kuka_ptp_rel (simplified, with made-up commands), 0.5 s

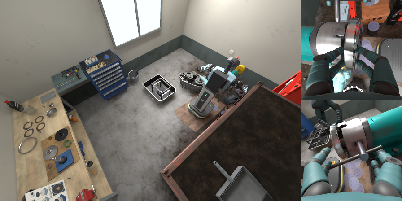R joints 25 32 -33 68 105 -74 13, 475 -134 681, -1 89 -46, 95 -13 -27, 102, tips 19 -58 132, 19 61 130, -19 58 131, -19 -61 130. L joints 20 40 -47 109 57 -59 48, 426 54 692, 21 -56 -80, -98 -13 -17, 29, tips 19 22 131, 19 -24 131, -19 -24 131, -19 22 131. Torso joints 584. Base. Camera -1518 -357 2365, 29 45 -84, 79 -61 -5

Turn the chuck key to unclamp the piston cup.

R: PTP_REL {A1 3.88, A2 -4.43, A3 1.82, A4 -10.04, A5 -2.76, A6 -3.54, A7 -42.77}
R: GRIP(98.6)
R: SET_index({index_x 0.0, index_y -0.9, index_z 0.0})
R: SET_ring({ring_x 0.0, ring_y 3.8, ring_z 0.8})
L: PTP_REL {A1 0.03, A2 -0.03, A3 0.01, A4 -0.12, A5 0.09, A6 0.01, A7 -0.09}
L: GRIP(9.8)
L: SET_thumb({thumb_x 0.1, thumb_y -23.1, thumb_z -11.1})
L: SET_index({index_x 0.0, index_y 36.6, index_z -19.4})
L: SET_middle({middle_x 0.0, middle_y 36.4, middle_z -19.5})
L: SET_ring({ring_x 0.0, ring_y -32.4, ring_z -19.0})
